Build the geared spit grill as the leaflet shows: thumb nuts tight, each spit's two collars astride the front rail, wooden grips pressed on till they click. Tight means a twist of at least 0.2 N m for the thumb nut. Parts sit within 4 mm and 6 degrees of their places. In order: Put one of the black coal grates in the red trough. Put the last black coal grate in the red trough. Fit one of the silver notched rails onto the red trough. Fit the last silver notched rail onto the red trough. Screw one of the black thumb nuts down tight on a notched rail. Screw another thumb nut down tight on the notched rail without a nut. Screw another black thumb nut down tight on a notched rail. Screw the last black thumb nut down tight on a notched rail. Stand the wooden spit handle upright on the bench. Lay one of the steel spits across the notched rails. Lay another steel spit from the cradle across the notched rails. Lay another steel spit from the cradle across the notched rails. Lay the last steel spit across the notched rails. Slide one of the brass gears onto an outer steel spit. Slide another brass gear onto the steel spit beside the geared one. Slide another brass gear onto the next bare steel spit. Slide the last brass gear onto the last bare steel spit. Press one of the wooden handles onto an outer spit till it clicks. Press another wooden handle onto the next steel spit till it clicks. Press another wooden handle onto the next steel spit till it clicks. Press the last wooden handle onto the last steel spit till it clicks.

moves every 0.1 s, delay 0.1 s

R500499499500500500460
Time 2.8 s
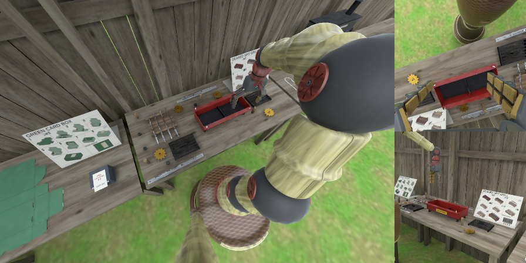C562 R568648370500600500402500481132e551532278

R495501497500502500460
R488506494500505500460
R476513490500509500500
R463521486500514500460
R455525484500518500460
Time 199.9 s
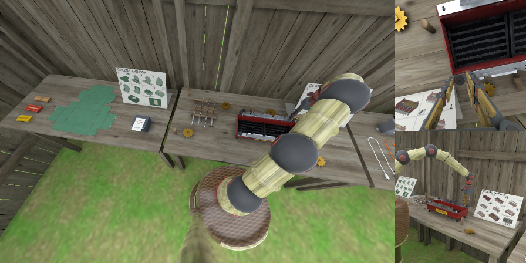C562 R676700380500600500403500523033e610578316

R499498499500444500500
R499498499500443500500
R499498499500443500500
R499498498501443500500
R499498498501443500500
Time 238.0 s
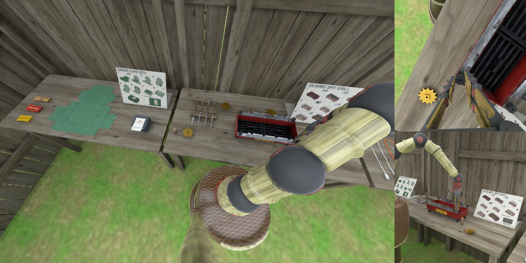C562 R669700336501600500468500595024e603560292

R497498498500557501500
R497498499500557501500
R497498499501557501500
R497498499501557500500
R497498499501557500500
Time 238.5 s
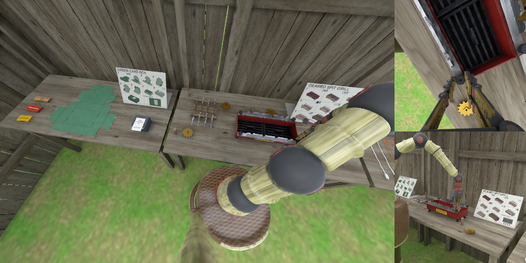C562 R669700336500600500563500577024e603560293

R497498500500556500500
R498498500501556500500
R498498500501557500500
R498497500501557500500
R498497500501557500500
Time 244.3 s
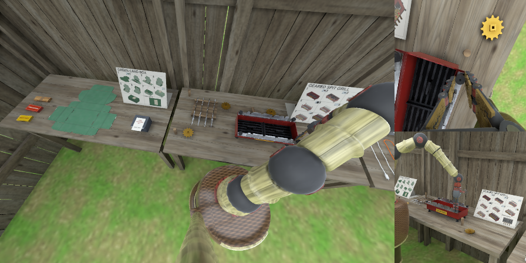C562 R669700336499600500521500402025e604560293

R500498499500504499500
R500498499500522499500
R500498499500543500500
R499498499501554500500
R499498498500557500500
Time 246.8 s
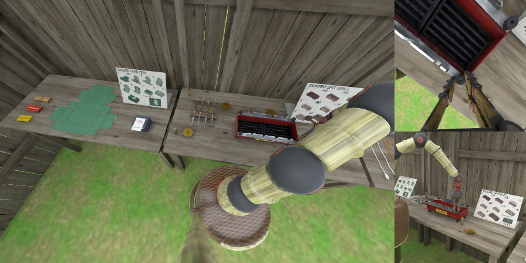C562 R669700336500600500589500546024e603560293

R498498499500557500500
R498498499501557500500
R498498500501557500500
R498498500501553500500
R498497500500535500500
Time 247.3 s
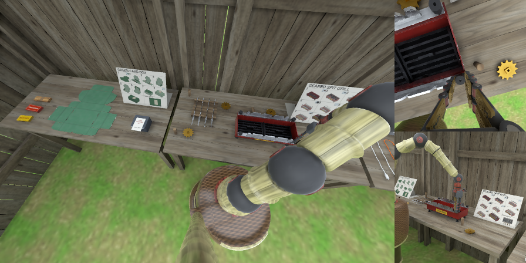C562 R669700336500600500587500450024e603560293

hold
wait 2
R499497499500500500510
R499497499500500500508
hold
hold
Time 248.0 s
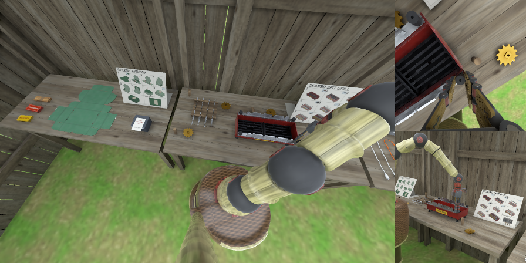C562 R669700336500600500574500433024e603560293

hold
R499498499
hold
hold
R499498499501488500500
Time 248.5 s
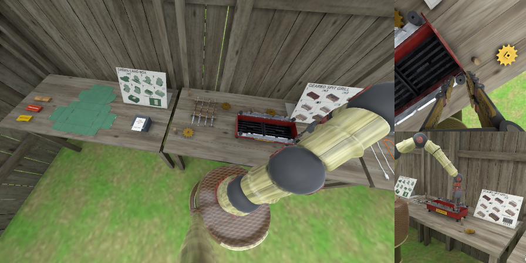C562 R669700336500600500574500433033e603560293

R499498499501466500500
R499498499500450500500
R499499499500444500500
R499499499500443500500
R499498498500443500500
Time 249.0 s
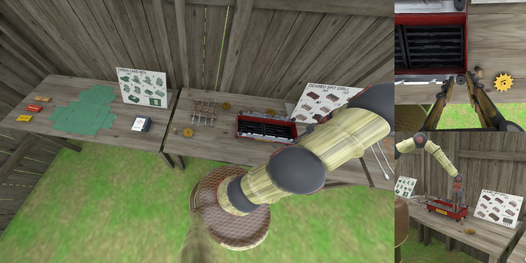C562 R669700336500600500600500497033e604560293

R499498498500443500500
R499498499500443500500
R499498499500443500500
R500498499500443500500
R500498499500443500500
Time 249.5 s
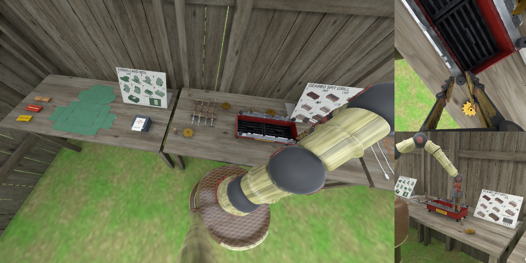C562 R669700336500600500556500583033e604560293

R499499499500443500500
R499499499500443500500
R499498498500444500500
R499498499500444500500
R499498499501443500500
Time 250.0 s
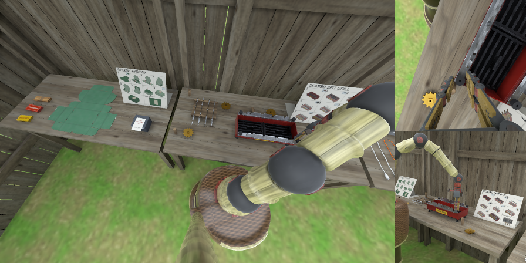C562 R669700336500600500460500592033e604560293

R499499499500443500500
R500498498500443500500
R499498499500443500500
R499498499500443500500
R499498499500443500500
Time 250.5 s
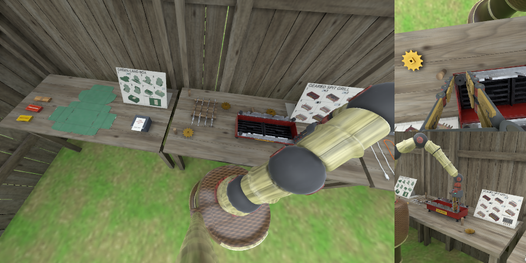C562 R669700336499600500401500514033e604560293

R499498499501443500500
R499498499501443500500
R499499498500444499500
R499499499500444499500
R499498499500443500500
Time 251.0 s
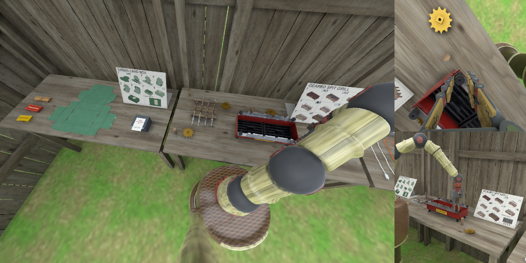C562 R669700336500600500435500424033e604560293

R500498499500443500500
R500498499500443500500
R499499499500455500500
R499498499500477500500
hold
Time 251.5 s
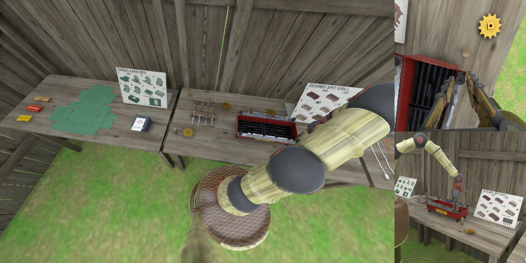C562 R669700336500600500519500402032e604560293

hold
R499498499501500500467
hold
hold
hold
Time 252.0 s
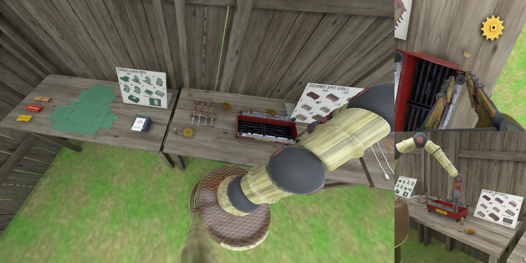C562 R669700336500600500521500402033e604560293

hold
hold
hold
hold
R499498499500512500500
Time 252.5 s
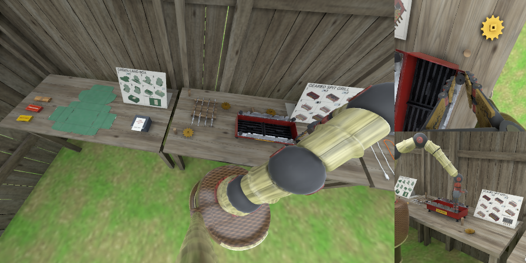C562 R669700336500600500521500402025e604560293

R499498499500533500500
R499498499500550500500
R499498498500556500500
R499498498500557500500
R499498498500557500500
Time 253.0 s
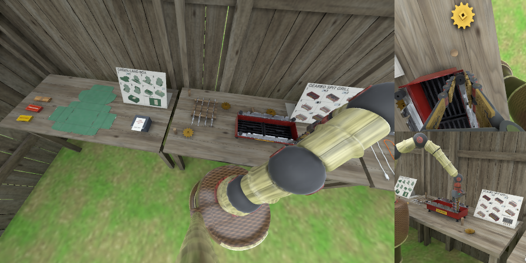C562 R669700336500600500453500412025e603560292

R499498498500557500500
R499498498500557500500
R499498498500557500500
R498498498500557500500
R498498498500557500500
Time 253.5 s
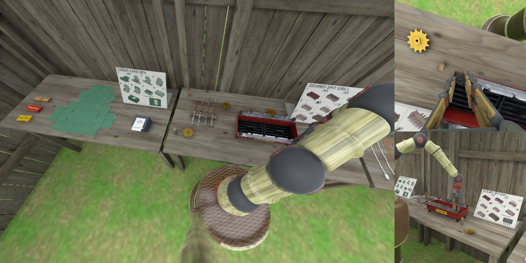C562 R669700336500600500400500493025e603560292

R498498498500557500500
R498498498500557501500
R498498498500557501500
R497498498500557500500
R497498498500557500500
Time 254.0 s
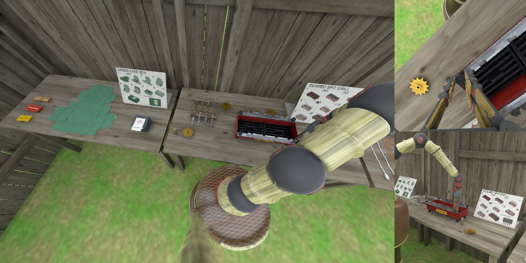C562 R669700336500600500441500581025e603560293

R497498498500557500500
R497498499501557501500
R497498499501557501500
R498498499500557501500
R498498499500557500500
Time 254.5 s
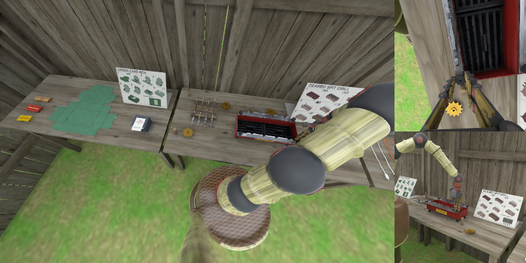C562 R669700336500600500537500593025e603560293

R498498499500557500500
R498498499500557500500
R498498499501557500500
R498498499501557500500
R498498499501557500500
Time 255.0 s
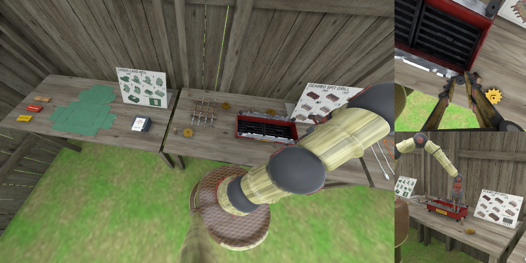C562 R669700336500600500598500518025e603560293

R499498499500557500500
R499498499500557500500
R499498499500544500500
R499498499500523500500
hold
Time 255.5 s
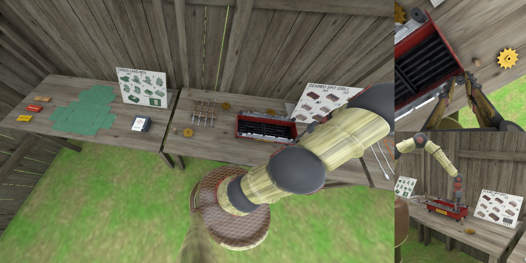C562 R669700336500600500576500435024e603560293

hold
hold
R499498499500500500510
R499498499501500500508
hold
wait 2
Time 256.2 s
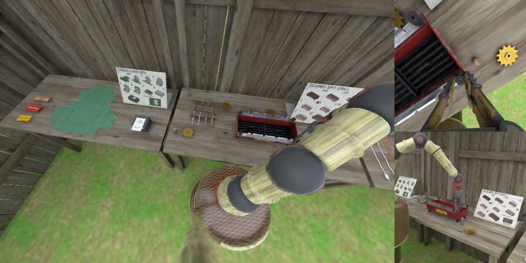C562 R669700336500600500574500433025e604560293

R499498498
R499498498
hold
R499498499500489500500
R499498499500469500500
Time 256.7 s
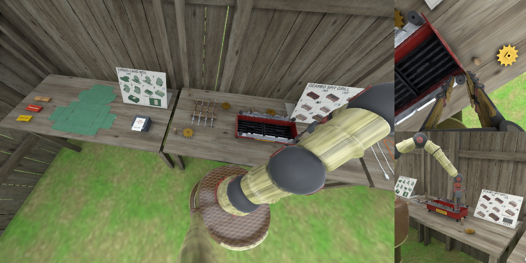C562 R669700336500600501574500433033e604560293

R499498499500453500500
R499498499500447500500
R499498499500447500500
R500498499500447500500
R500499499500447500500
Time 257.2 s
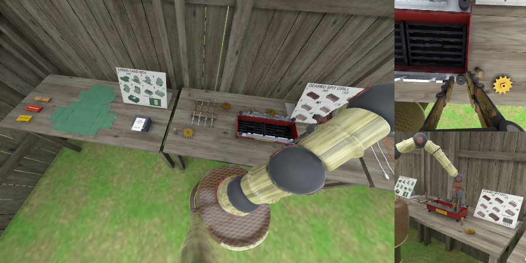C562 R668700336500600500600500502033e604560293

R499499499500447500500
R499498499500447500500
R499498498500447500500
R499498498501447500500
R499499499501447500500
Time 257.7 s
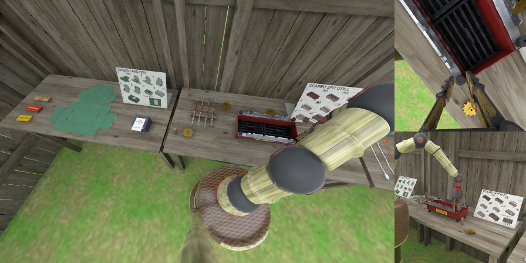C562 R669700336500600500557500582033e604560293

R500498499500447500500
R499498499500447499500
R499498499500447500500
R499498499500447500500
R500498499500447500500
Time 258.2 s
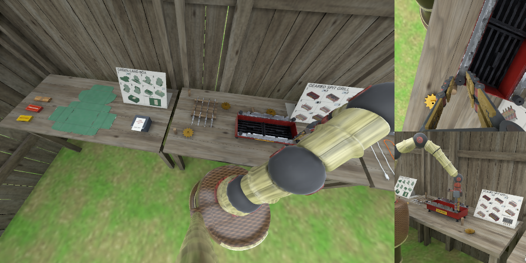C562 R668700336500600500467500595033e604560293

R499499499500447500500
R499499498500447500500
R499498499500447500500
R499498499501458500500
R499498499501478500500
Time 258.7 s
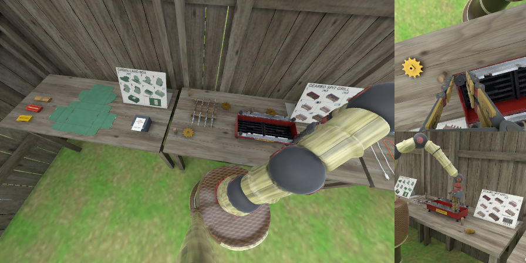C562 R669700336500600500404500529033e604561293

hold
hold
R499498499500501499467
hold
R499498499500500500500
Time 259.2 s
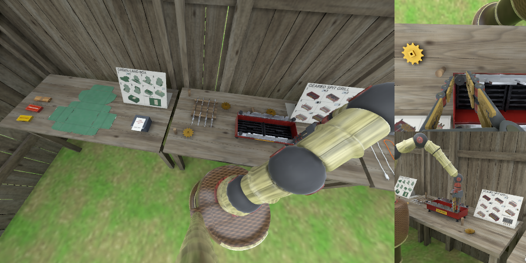C562 R669700336500600500401500510033e604560293

hold
hold
hold
hold
hold
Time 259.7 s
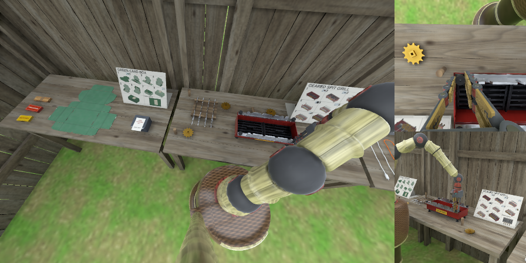C562 R669700336500600500401500510025e603560293

R498498499500512500500
R498498499500533500500
R498498498500550500500
R498498498500556500500
R498498498500557500500
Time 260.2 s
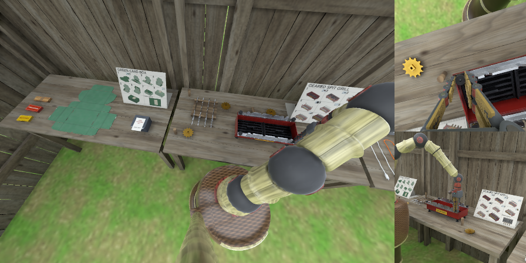C562 R669700336500600500412500547024e603560293

R498498498500557500500
R498498498500557500500
R498498499500556500500
R498498499500556500500
R498498499500557500500
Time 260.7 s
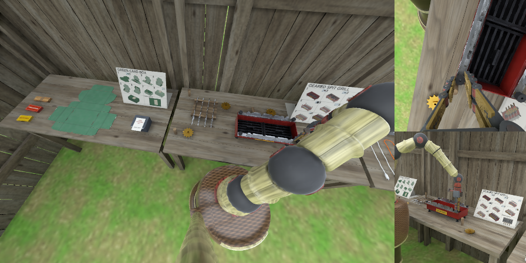C562 R669700336500600500492500600024e603560293

R498498499500557500500
R498498499500557500500
R498498499500557500500
R498498499501557500500
R498498499501557500500
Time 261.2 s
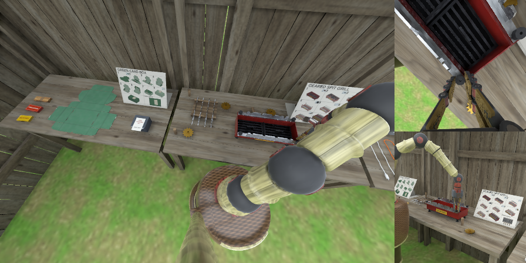C562 R669700336500600500579500561024e603560293

R498498499501557500500
R498498498500546501500
R498498498500525501500
hold
hold
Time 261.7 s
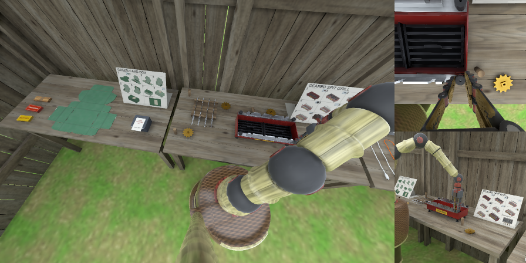C562 R669700336500600500599500487025e603560292

R498498499500514500500
R498498499500526500500
R499498499500522500500
hold
R499498498
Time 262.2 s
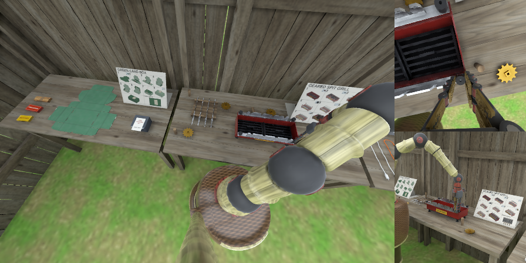C562 R669700336500600500593500463025e603560293

hold
R499498498500503500500
R499498498500515500500
R499498498500525500500
R499498498500521500500
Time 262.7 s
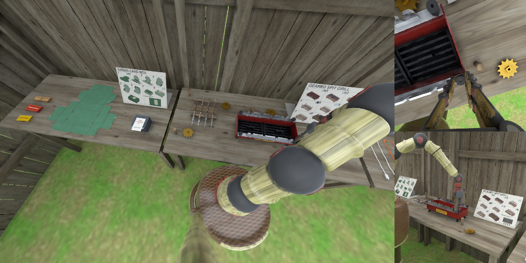C562 R669700336500600500587500451025e603560292

R498498498500510500500
hold
hold
R498498497499501500510
R498498497499501500509
hold
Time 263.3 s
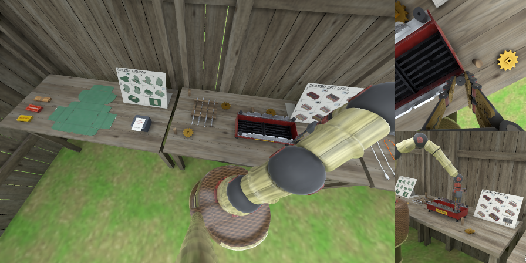C562 R669700336500600500580500440024e603560292

hold
hold
R499498499500500500500
R500499500500497500500
R500499500500480500500
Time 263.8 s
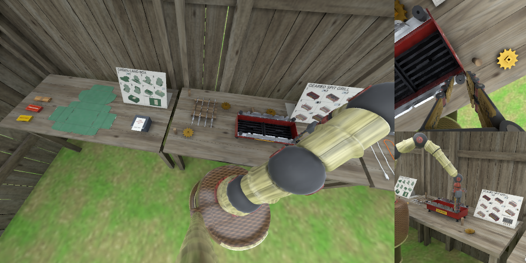C562 R669700336500600500580500440033e604560293

R499498499500462500500
R499498499500452500500
R499498499500450500500
R499498499500449500500
R499498499500449500500
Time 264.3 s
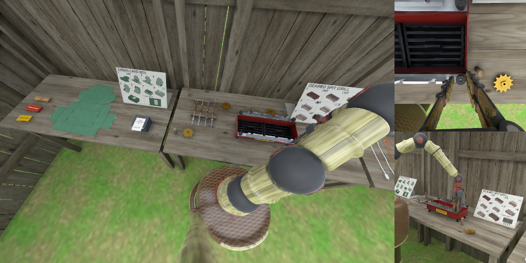C562 R669700336500600500600500497033e604560293

R499498499500450500500
R499498499500450500500
R499498498500449500500
R499498498500449500500
R499499499500450500500
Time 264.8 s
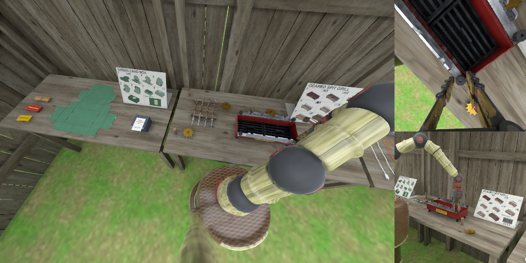C562 R669700336500600500564500577033e603560293

R500499499500450500500
R500498499500450500500
R499498499500453500500
R499498499500469500500
hold
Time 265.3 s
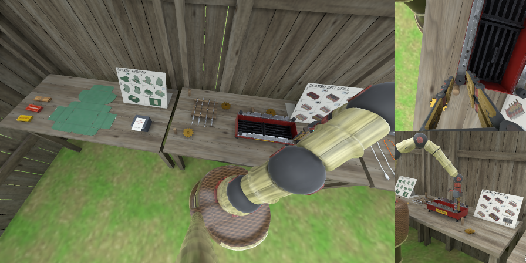C562 R669700336500600500482500598033e603560293

R499498498500498500500
R499498498500500500467
hold
hold
hold
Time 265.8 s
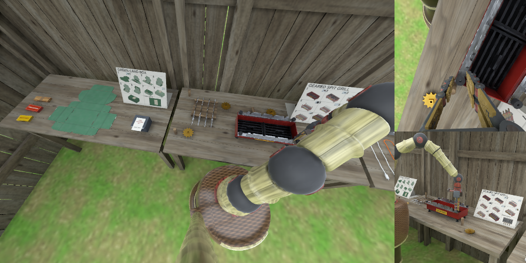C562 R669700336500600500471500596033e604560293

hold
hold
hold
hold
R499498500500503500500
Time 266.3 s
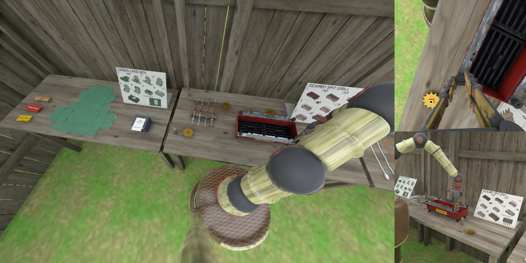C562 R669700336500600500471500596024e604560293

R499498500500514500500
R499498499501524500500
R499498499501520500500
hold
R499498499500503500500
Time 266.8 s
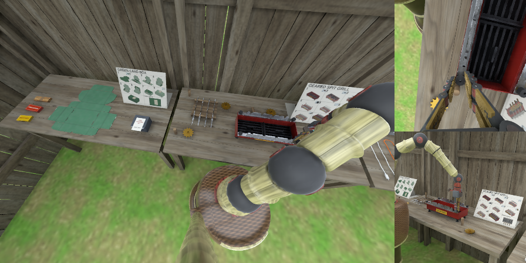C562 R669700336500600500493500600025e604560293

hold
hold
R499498499500501500512
hold
hold
hold
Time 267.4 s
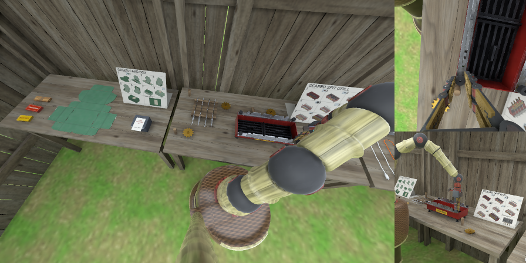C562 R668700336500600500495500600027e604560293

hold
hold
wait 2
R500493499
R499487499500500500508
R498478501500499500500
